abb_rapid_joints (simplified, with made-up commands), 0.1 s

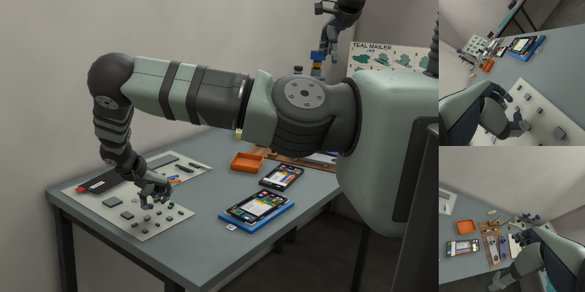R joints 142 -3 57 75 61 -23 -11, 562 12 403, 0 0 -100, 100 0 0, 81, tips 13 -10 103, 18 89 104, 3 90 105, -11 90 102. L joints 121 73 13 86 9 -33 -113, 423 441 40, -1 -3 -100, -65 76 -2, 14, tips 14 -21 91, 14 -58 92, 6 -36 62, -8 -34 56. Torso joints 821. Base. Camera -569 402 618, 92 -10 -38, -9 -99 5
T_ROB_R: MoveAbsJ [142.0,-2.5,57.3,75.0,61.0,-22.7,-11.0], v10, fine, tool0;
T_ROB_R: g_MoveTo 80.6;
T_ROB_R: Set_thumb [12.5,-10.3,103.3];
T_ROB_R: Set_index [17.8,89.0,104.3];
T_ROB_R: Set_middle [3.3,89.6,105.3];
T_ROB_R: Set_ring [-10.6,89.9,102.2];
T_ROB_L: MoveAbsJ [120.6,72.9,13.4,85.6,8.9,-33.0,-113.1], v10, fine, tool0;
T_ROB_L: g_MoveTo 13.9;
T_ROB_L: Set_thumb [13.9,-20.8,90.6];
T_ROB_L: Set_index [14.0,-58.2,92.0];
T_ROB_L: Set_middle [5.6,-36.3,61.8];
T_ROB_L: Set_ring [-8.2,-33.8,55.5];
Set_torso [820.6];
Set_base [0.0,0.0,0.0];

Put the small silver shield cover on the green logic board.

T_ROB_R: MoveAbsJ [141.9,-2.6,57.2,74.8,60.9,-22.7,-11.1], v10, fine, tool0;
T_ROB_L: MoveAbsJ [119.7,75.5,13.2,84.0,7.7,-30.0,-111.5], v200, fine, tool0;
T_ROB_L: g_MoveTo 13.8;
T_ROB_L: Set_thumb [14.0,-21.3,90.7];
T_ROB_L: Set_index [13.9,-58.2,92.0];
T_ROB_L: Set_middle [5.6,-36.4,61.9];
T_ROB_L: Set_ring [-8.2,-33.8,55.2];
Set_base [-0.1,-0.1,0.0];
